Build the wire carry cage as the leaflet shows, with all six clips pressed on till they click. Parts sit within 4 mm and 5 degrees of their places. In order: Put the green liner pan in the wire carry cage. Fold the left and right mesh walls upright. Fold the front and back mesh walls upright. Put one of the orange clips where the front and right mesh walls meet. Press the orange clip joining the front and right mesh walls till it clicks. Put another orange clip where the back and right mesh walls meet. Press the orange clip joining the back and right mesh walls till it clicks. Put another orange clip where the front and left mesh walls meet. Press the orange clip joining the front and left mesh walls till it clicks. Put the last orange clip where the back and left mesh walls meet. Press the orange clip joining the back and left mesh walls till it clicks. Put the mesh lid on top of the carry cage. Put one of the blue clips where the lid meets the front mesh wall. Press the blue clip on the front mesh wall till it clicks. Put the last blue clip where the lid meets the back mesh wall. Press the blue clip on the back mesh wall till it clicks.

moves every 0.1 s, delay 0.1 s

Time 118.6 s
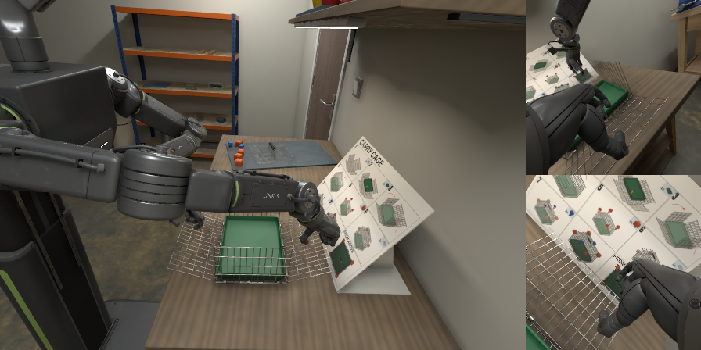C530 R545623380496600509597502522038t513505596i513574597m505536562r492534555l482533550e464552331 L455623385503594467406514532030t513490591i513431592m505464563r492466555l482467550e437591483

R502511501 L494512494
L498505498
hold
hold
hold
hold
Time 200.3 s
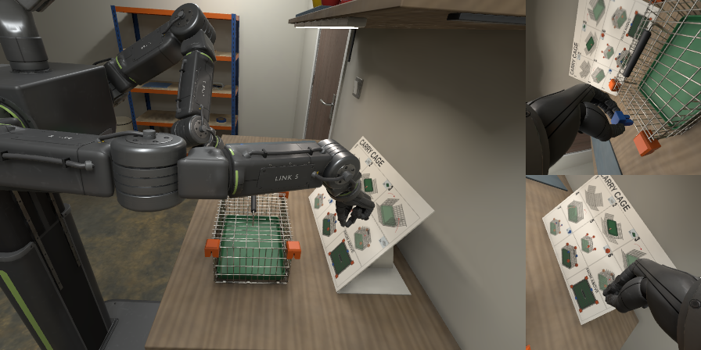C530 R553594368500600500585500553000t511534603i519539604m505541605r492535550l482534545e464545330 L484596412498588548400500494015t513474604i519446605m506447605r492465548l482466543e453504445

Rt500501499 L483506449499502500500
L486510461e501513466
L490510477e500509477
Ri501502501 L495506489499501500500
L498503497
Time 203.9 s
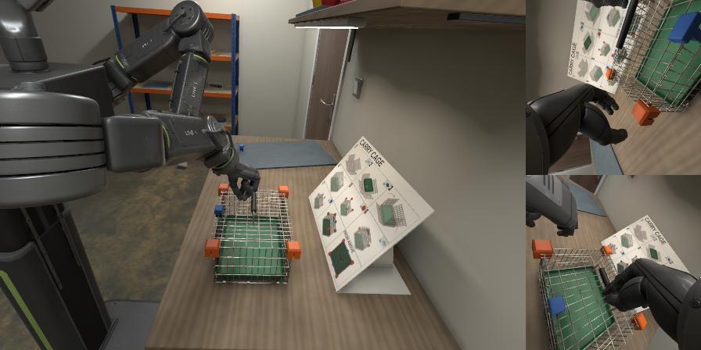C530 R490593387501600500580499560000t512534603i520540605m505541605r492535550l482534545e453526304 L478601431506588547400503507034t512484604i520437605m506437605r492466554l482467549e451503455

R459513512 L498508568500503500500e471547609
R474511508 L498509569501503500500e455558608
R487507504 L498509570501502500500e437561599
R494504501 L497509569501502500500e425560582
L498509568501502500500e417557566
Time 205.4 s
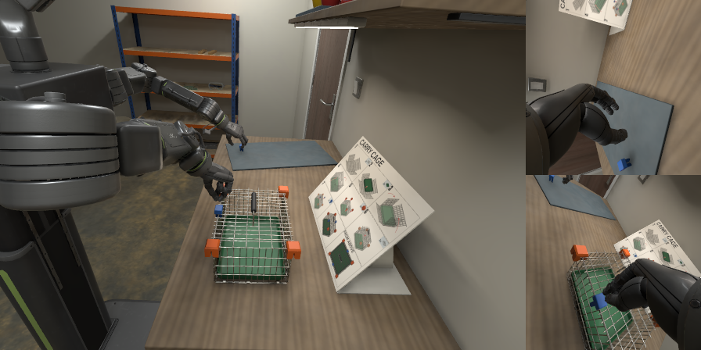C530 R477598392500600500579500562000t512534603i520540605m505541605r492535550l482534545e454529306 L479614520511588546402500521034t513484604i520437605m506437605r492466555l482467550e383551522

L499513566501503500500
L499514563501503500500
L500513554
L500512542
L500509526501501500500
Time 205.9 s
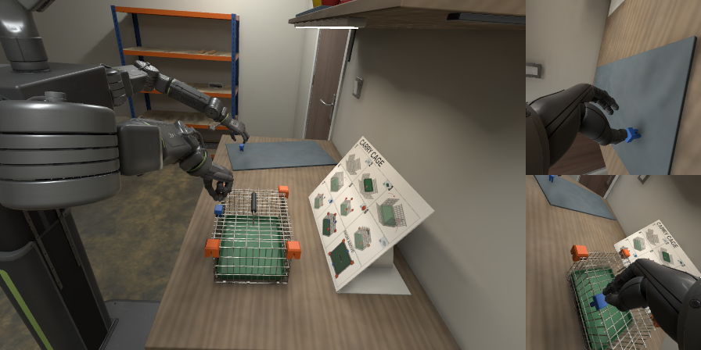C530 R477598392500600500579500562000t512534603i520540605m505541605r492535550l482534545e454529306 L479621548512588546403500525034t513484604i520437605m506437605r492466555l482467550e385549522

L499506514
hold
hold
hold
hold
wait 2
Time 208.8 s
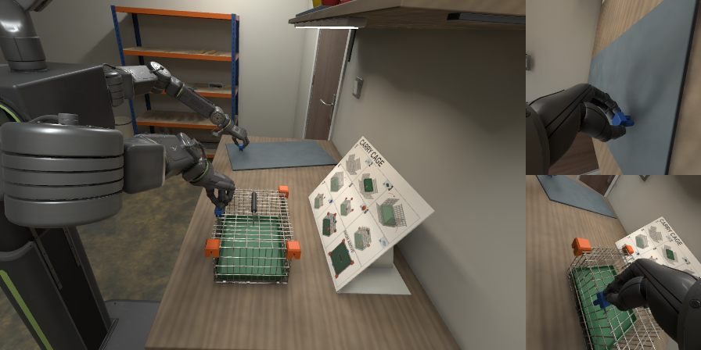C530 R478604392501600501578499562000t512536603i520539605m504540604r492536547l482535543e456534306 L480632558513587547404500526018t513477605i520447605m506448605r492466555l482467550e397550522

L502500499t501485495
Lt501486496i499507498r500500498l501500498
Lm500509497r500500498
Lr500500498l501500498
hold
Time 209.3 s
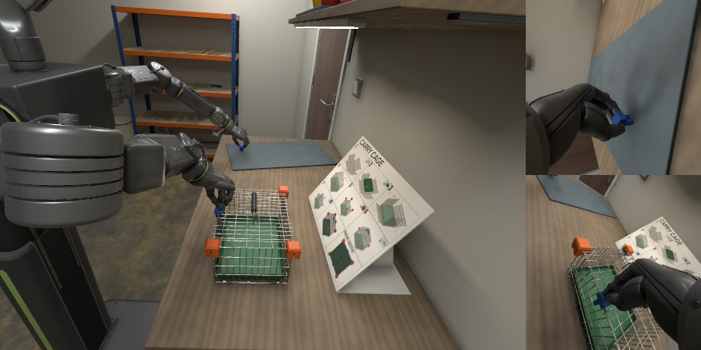C530 R478604392501600501578499562000t512536603i520539605m504540604r492536547l482535543e456534306 L481632558513588547404500526015t513475604i520447605m505448606r492466552l483467547e398550522

Lm500508497r500500498l500500498
R500512498 L502495494
R500513498 L504486485
R500514497 L508477471500502500500r499499498l500499499
R500515497 L513473457500505500500
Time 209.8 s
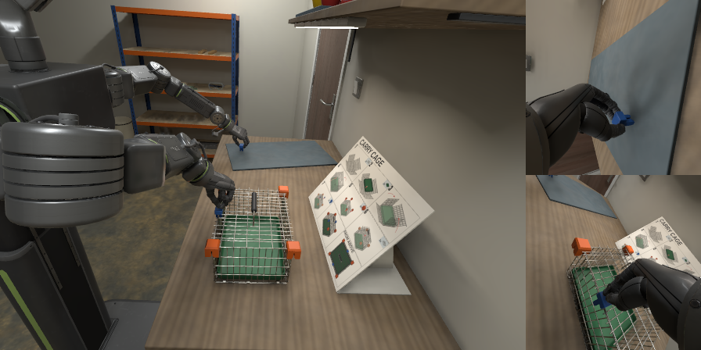C530 R478604392501600501578499562000t512536603i520539605m504540604r492536547l482535543e456534306 L481630556512588547404500526015t513476605i520447605m506448606r492466549l482467545e396550522

R500516497 L516473447500507500500
L517475441500508500500
R501512498 L518478438500508500500i500505499r500499499l500499499
R500503498 L518480438500508500500
R500492497 L518482437500507500500
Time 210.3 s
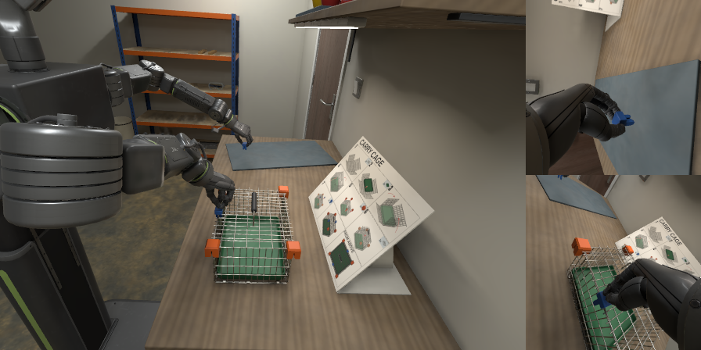C530 R478604392501600501578499562000t512536603i520539605m504540604r492536547l482535543e456534306 L487619534517587546406500535015t513476605i520447605m506448606r491465548l482465544e392548522

R500479497e495482497 L518483437500507500500
R499470486500504500500t502511496m500495497 L516482436500506500500
R497471468500510500500 L514482437500505499500
R497479450500514500500 L514483437
R499489440500516500500e467496454 L516485436499502500500e538494493
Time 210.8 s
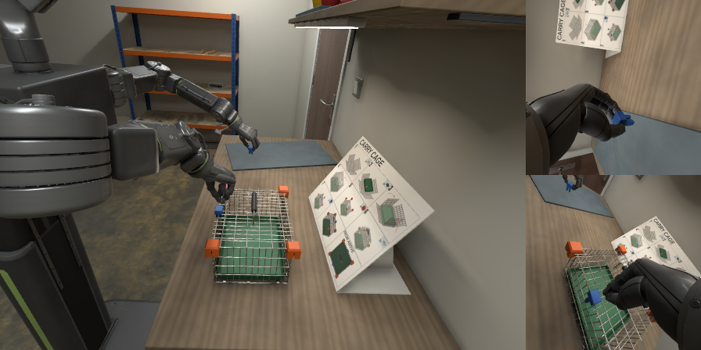C530 R478596388500600500581500558000t512537603i520540605m504540605r492536547l482535543e452528302 L495612507521587544410500544015t513476605i520447605m506448606r492465547l482465543e398548522

R500496436500517500500 L517486435e544493490
R501500436500518500500 L517486436e547492487
R500502442499516500500t501502499i499499499m501499499r499500499l500500499 L517487437500499500500
R499503451499513500500t501501500i499499500r500499500l500500501 L516488437500498500500
R498503464499510500500r500499502l501499502 L516488436500496499500
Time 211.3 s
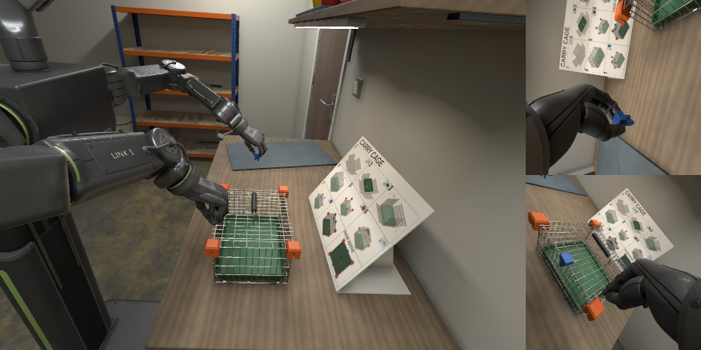C530 R478594361500600501593499536000t512537603i520540605m504541605r492536547l482535543e435529282 L502606479521588543411500545015t513475605i520447605m506448606r492465547l482465543e416545517

R499502478m500498499r500499503 L516489436500495499500e555495468
R499501489i500498499l501499502 L517489436500494500500e556494462
R500500496 L518489437500493500500e556494454
Rr500500501 L517490436500491500500e554491448
Rl500500501 L516491435500490499500e551480440
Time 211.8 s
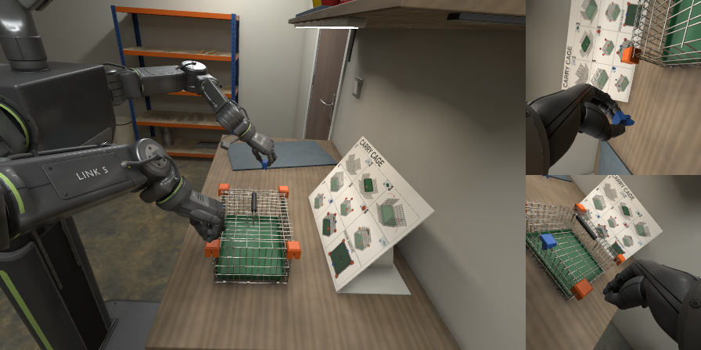C530 R478595351500600500596500528000t512536604i520541605m505542605r492535550l482534545e428532276 L509601451518587545407500538015t513475605i520447605m506448606r492465547l482465543e440543502

L516491435500489500500e547472431
L517492436500489500500e540467424
L517492436500488500500t500486496i499506498r500499500e532468419
L517493437500487499500e524472414
Rt500502499 L517495436500486499500e517483411
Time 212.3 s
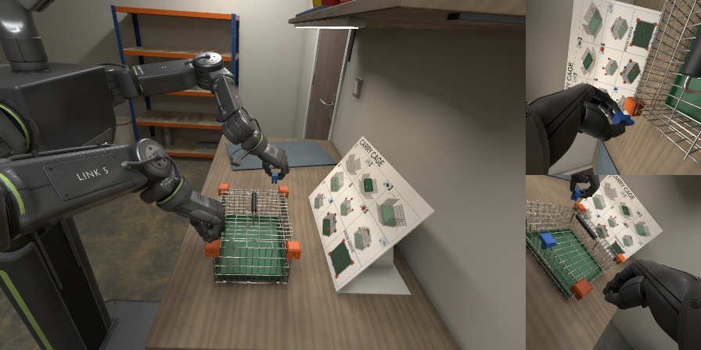C530 R478595351500600500596500528000t512536604i520541605m505542605r492535551l482534546e428532276 L516598423510587548402499522015t513475605i520447605m506448606r492464547l482465543e459532472

L518498436500486499500e510495410
Rm500499500 L516502441499487499500
L512507452499490499500e503526440
L507510468499493499500e501528461
L503510484e501522478
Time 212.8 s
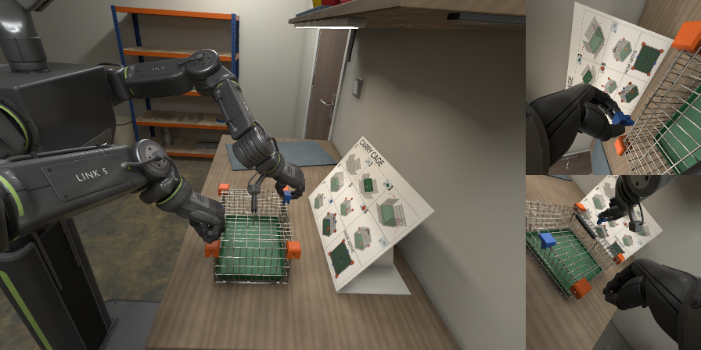C530 R478595351500600500596500528000t512536603i520541605m505542606r492535551l482534546e428532276 L524597396500587549400500501015t513476605i520447605m506448606r492464547l482465543e463531437

L501506495
hold
hold
L498500501500500500500
Rm500498499
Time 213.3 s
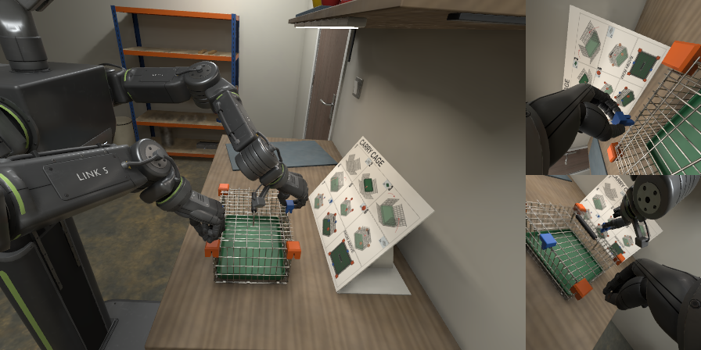C530 R478595351500600500596500528000t512536603i520541605m505542606r492535551l482534546e428532276 L525600391499587548400500498015t513476605i520447605m506448606r492464547l482465543e463536431

L499500501
hold
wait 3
R498499502 L497499503
R498499503
L497499503
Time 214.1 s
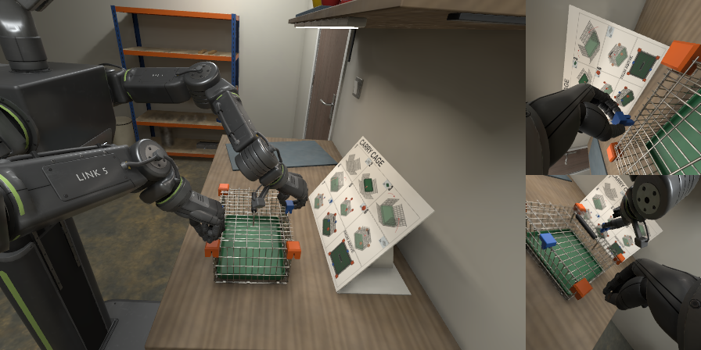C530 R478595351500600500596500528000t512536603i520541605m505542605r492535551l482534546e428532276 L524600392499587549400500498015t513476605i520447605m506448606r492464547l482465543e463536431

hold
hold
Lt502486495
hold
L499500502
L498502502502503498500
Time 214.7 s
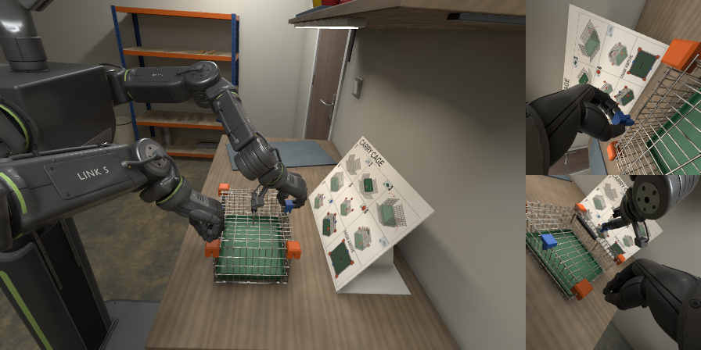C530 R478595352500600500596500528000t512536603i520541605m505542605r492535551l482534546e429532276 L524600392499587549400500498015t513476604i520447605m506448606r492464547l482465543e464536432

L498507502e501509502
L498512502
L498514502t500493498i499503499m500504498
L499511502t500500501i500501500m500501500
L499505501500501500500t500501500i500499500m500499500
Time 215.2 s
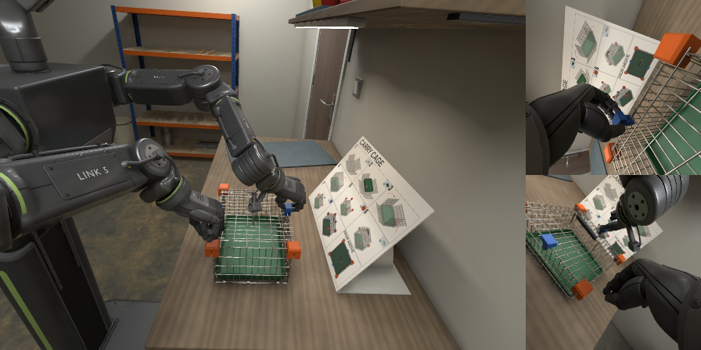C530 R478595352500600500596500528000t512536603i520541605m505542605r492535551l482534546e429532276 L524604392501586550400502500016t513476604i520447605m506448606r492464547l482465543e464539433

L499500501t500501500i500498500m500498500
L498492501t500501499i500497500m500497500
L498484501t500502500i500497500m500497500
R505499506 L502477509500498500500t500504500i500496500m500495500e499485504
R515498515500499500500 L509473523500496500500t500509500i500491500m500489499r500500503l500500502e499480509
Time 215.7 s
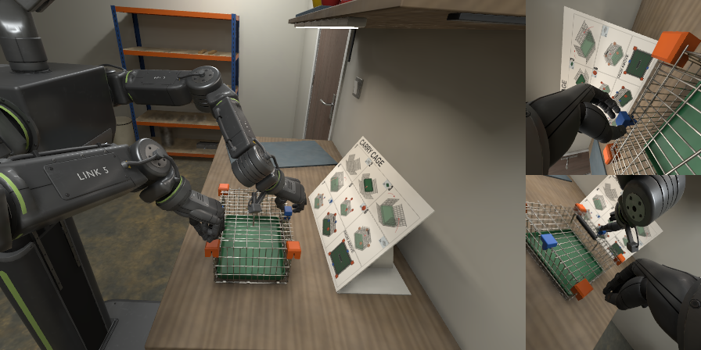C530 R478595352500600500596500528000t512536603i520541605m505542605r492535551l482534546e428532276 L524603392502586550400502501021t513478604i520444605m506445606r492464547l482465543e464538433

R527497527500498500500 L516474538500493499500t500514500i500486500m500485499r500502505l500502504e498476514
R538497538500497500500 L521478548500490500500t500518500i500483500m500482499r500501503l501503504e499484516
R545497545500496500500 L523482552500489500500t500519500i500482500m499482500r500502504l500502504e500491516
R548498548500496500500 L523486553500489500500t500519499i500485500m499482500r500501504l500500502e501498516
R548498548500496499500 L523487552500489499500i499489500m500486500l500500502
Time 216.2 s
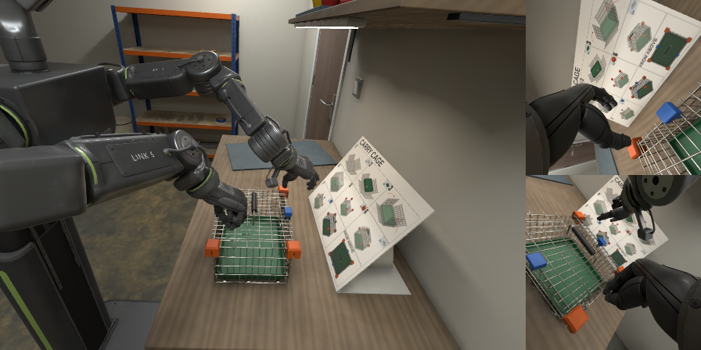C530 R490594363499600500595501531000t512536603i520541605m505542605r492535551l482534546e441528288 L531593407496586550400502490060t513497605i520425606m506424605r492465552l482467547e464530440

R548499548501496499500 L522489553500489500500i500492499
R548500547501496499500e531504554 L522490553500489500500r500500501l501500501
R548503547501496499500 L523491554501489500500m500499500
R544506543500496499500 L521492550501490499500l500500501
R536509535 L517494541501492499500l500500501
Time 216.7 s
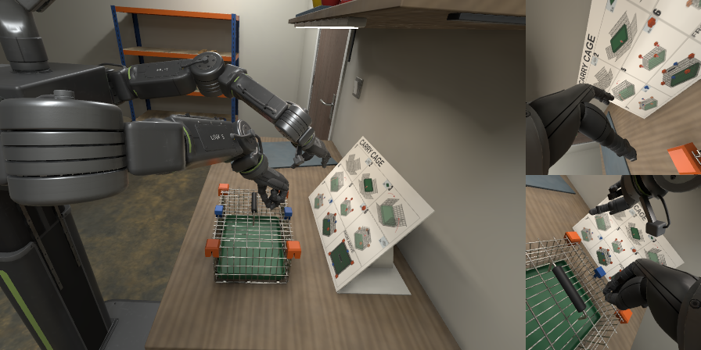C530 R513594383499600500593501537000t512536603i520541605m505542605r492535551l482534546e456529310 L542589430488587549404501474081t513510603i520411604m506411605r492466555l482467549e464532446

R525509524500498499500 L511495529500495499500
R513508513 L505496517
L501497507
R500502501 L499498502
R499501500501500499500
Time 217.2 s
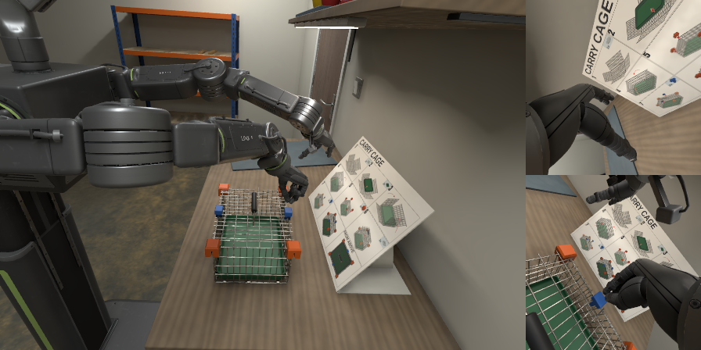C530 R524598393499600499592501540000t512536603i520541605m505542605r492535551l482534546e462533323 L548587442485587548406502466081t513510603i520411604m506410605r492466555l482467550e465535447

hold
hold
hold
hold
R498499499
R498499498 L497499499
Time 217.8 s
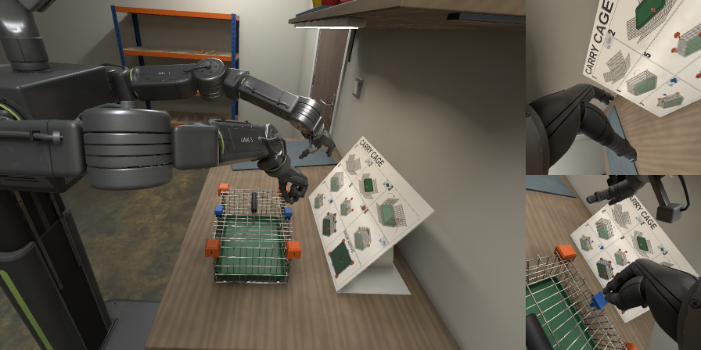C530 R524598393500600500592500540000t512536603i520541605m505542605r492535551l482534546e462534323 L548587442485587548406502466081t513510603i520411604m506410605r492466555l482467550e465535447

hold
L497499499
hold
hold
R499509499
R499517499
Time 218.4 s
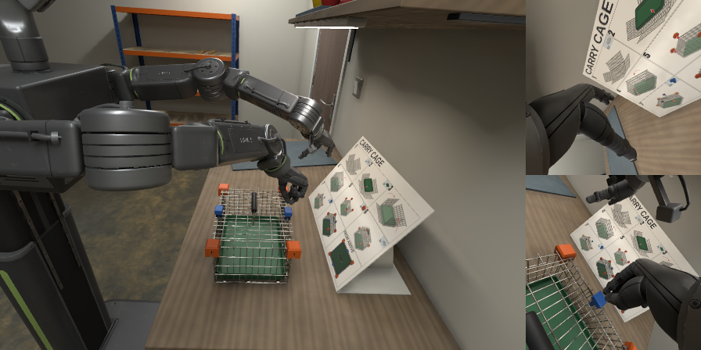C530 R524598393500600500592500540000t512536603i520541605m505542605r492535551l482534546e462534322 L548587442485587548406502466081t513510603i520411604m506410605r492466555l482467550e465535447

R499521499
R498517500e502507505
R497513500e502505505
R497512500t501505498i499498499m500498499
R497513500t501510497i498496499m500495498
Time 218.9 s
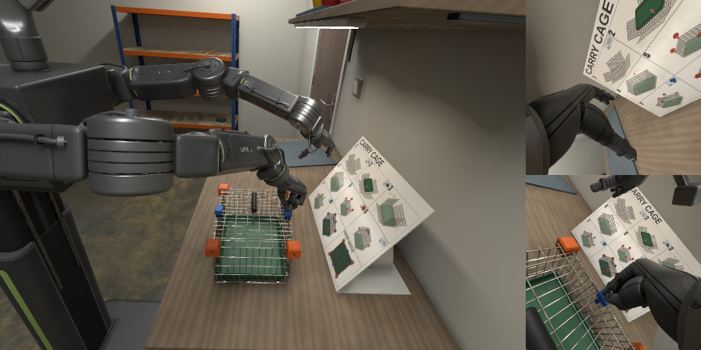C530 R524604393501600501592499540000t512535604i520541605m505541605r492535551l482534546e462536323 L547587442485587548406502466081t513510603i520411604m506410605r492466555l482467550e465535447

R497513499t502512496i498494498m499494497r500500498l500500498
hold
R498513499
Rr500501498l500501498
hold
